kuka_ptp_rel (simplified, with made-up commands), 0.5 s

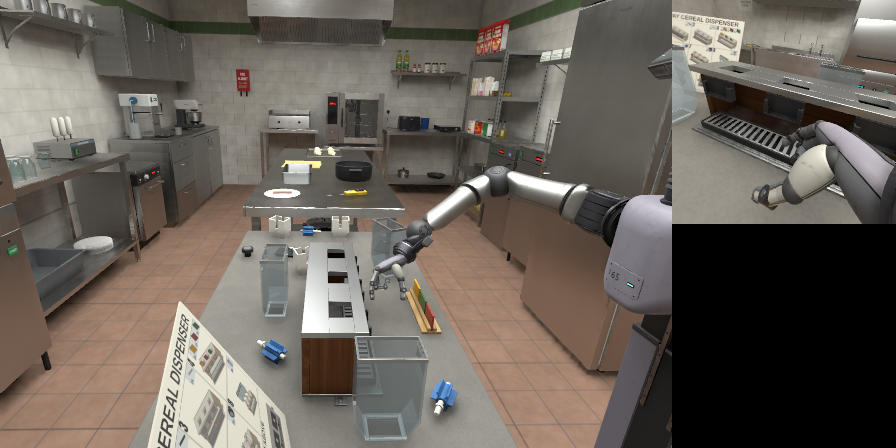R joints 105 61 52 94 -49 -15 14, 570 -169 85, 2 65 -76, 100 -1 1, 43, tips 13 1 104, 13 77 105, 5 37 62, -9 34 55. Torso joints 737. Base. Camera 740 656 563, -4 -94 -33, -100 4 2

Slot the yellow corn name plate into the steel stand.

PTP_REL {A1 6.07, A2 0.95, A3 -3.15, A4 2.31, A5 -1.66, A6 -1.78, A7 3.51}
GRIP(42.6)
